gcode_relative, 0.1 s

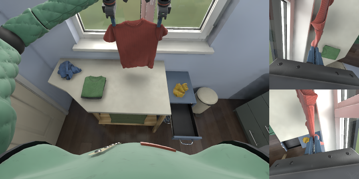R 866 -152 1236, 17 -1 -98, 98 -4 17, 5. L 878 129 1234, 17 -1 -99, -99 3 -17, 3. Base. Head 0 57. Camera 138 0 1632, 53 0 -85, 0 -100 0

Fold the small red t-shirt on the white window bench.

T1 G91 G1 X14.9 Y0.0 Z-3.0 A0.0 B0.0 C0.0 S6.8
T2 G91 G1 X14.0 Y-1.0 Z-3.9 A0.0 B0.0 C0.0 S0.0
